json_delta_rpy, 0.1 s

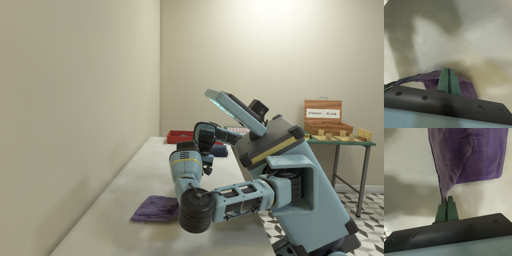R 395 -102 116, 15 6 -99, 99 0 15, 2. L 401 98 116, -12 -21 -97, 56 79 -24, 3. Base. Camera 315 1151 597, 9 -98 -19, -100 -10 3

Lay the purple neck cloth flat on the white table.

{"right": {"position": {"x": -8.3, "y": -0.1, "z": -8.6}, "rotation": {"roll": 0.1, "pitch": 0.8, "yaw": 0.0}, "grip": 0.00}, "left": {"position": {"x": -8.7, "y": -0.3, "z": -8.5}, "rotation": {"roll": 1.1, "pitch": -0.8, "yaw": -0.9}, "grip": 0.00}}
